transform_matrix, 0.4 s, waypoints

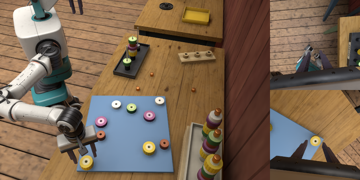R 53 -680 79, 0 1 -100, -100 7 0, 66. L 283 193 239, 1 0 -100, 79 -62 1, 40. Base. Camera 76 -1103 870, 29 62 -73, 91 -42 0
right matrix: -0.070 -0.998 0.001 0.053 -0.998 0.070 0.006 -0.680 -0.006 -0.001 -1.000 0.079; gripper: 0.066
left matrix: 0.618 0.786 0.012 0.283 0.787 -0.618 0.000 0.193 0.007 0.009 -1.000 0.239; gripper: 0.040
base: 0.000 0.000 0.000

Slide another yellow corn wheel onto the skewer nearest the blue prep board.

right matrix: -0.069 -0.998 -0.001 0.051 -0.998 0.069 0.000 -0.682 0.000 0.001 -1.000 0.030
left matrix: 0.618 0.786 0.012 0.283 0.786 -0.618 0.000 0.193 0.008 0.009 -1.000 0.239
